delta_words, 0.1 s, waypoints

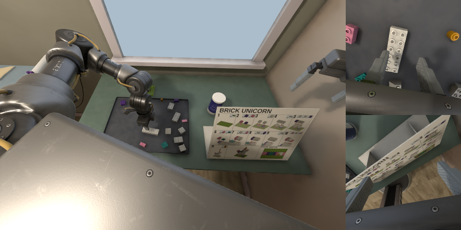R 456 305 274, 0 100 0, 92 0 -39, 110. L -135 623 325, -1 100 1, 21 0 98, 47. Head 23 58. Camera 692, 0 85 52, 100 0 0

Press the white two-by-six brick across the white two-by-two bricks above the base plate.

R right 0 L right 3 down 15 near 16 tipaway 0 E496500
